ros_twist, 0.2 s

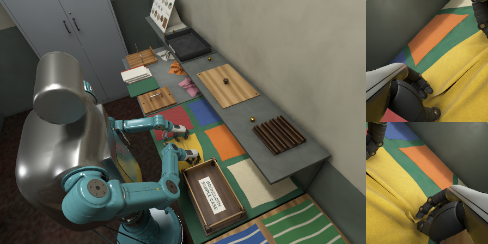R 416 68 14, 1 0 -100, 100 0 1, 0, tips 16 39 122, 28 51 124, 4 57 125. L 420 250 15, 1 0 -100, -100 0 -1, 30, tips 15 -24 125, 22 -69 125, 4 -70 125. Base. Camera 248 -570 1064, 16 66 -73, 93 -36 -12

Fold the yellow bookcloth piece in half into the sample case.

right_twist: {linear: {x: 0.000, y: 0.000, z: 0.000}, angular: {x: 0.00, y: 0.00, z: 0.00}}
right_gripper: {position: 0.000}
right_thumb: {thumb_x: 0.000, thumb_y: 0.000, thumb_z: 0.000}
right_index: {index_x: -0.002, index_y: 0.005, index_z: 0.007}
right_middle: {middle_x: 0.000, middle_y: 0.000, middle_z: 0.000}
left_twist: {linear: {x: 0.000, y: 0.000, z: 0.000}, angular: {x: 0.00, y: 0.00, z: 0.00}}
left_gripper: {position: 0.029}
left_thumb: {thumb_x: 0.000, thumb_y: 0.000, thumb_z: 0.000}
left_index: {index_x: 0.000, index_y: 0.000, index_z: 0.000}
left_middle: {middle_x: 0.000, middle_y: 0.000, middle_z: 0.000}
cmd_vel: {linear: {x: 0.000, y: 0.000}, angular: {z: 0.00}}
